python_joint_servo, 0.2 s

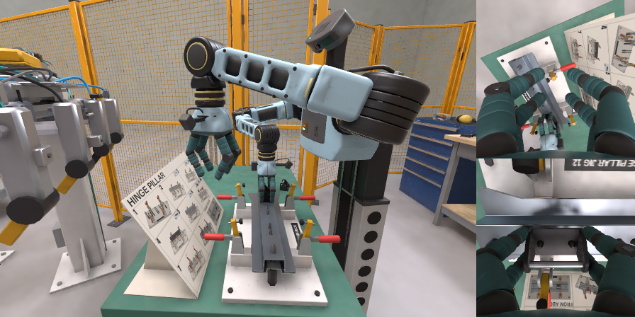R joints 80 8 -95 111 -102 87 -158, 301 58 127, 0 1 -100, 16 99 1, 63, tips 18 -39 130, 19 40 131, -19 40 131, -19 -39 131. L joints 104 60 -85 93 -82 106 3, 483 322 328, 0 -1 -100, 86 -52 0, 26, tips 19 22 131, 19 -21 131, -19 -21 131, -19 21 131. Torso joints 748. Base. Camera 479 774 487, -10 -95 -29, -99 12 -2
right.servo_j([1.391, 0.144, -1.653, 1.933, -1.781, 1.524, -2.754])
right.gripper.move(0.063)
right.move_thumb(0.018, -0.039, 0.130)
right.move_index(0.019, 0.040, 0.131)
right.move_middle(-0.019, 0.040, 0.131)
right.move_ring(-0.019, -0.039, 0.131)
left.servo_j([1.820, 1.056, -1.488, 1.622, -1.426, 1.857, 0.049])
left.gripper.move(0.026)
left.move_thumb(0.019, 0.022, 0.131)
left.move_index(0.019, -0.021, 0.131)
left.move_middle(-0.019, -0.021, 0.131)
left.move_ring(-0.019, 0.021, 0.131)
torso.move(0.748)
base.move(0.000, 0.000, 0.000)

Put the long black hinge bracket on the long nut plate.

right.servo_j([1.393, 0.145, -1.651, 1.933, -1.776, 1.528, -2.756])
right.gripper.move(0.048)
right.move_thumb(0.018, -0.003, 0.120)
right.move_index(0.019, -0.012, 0.110)
right.move_middle(-0.019, -0.012, 0.109)
right.move_ring(-0.019, 0.011, 0.110)
left.gripper.move(0.027)
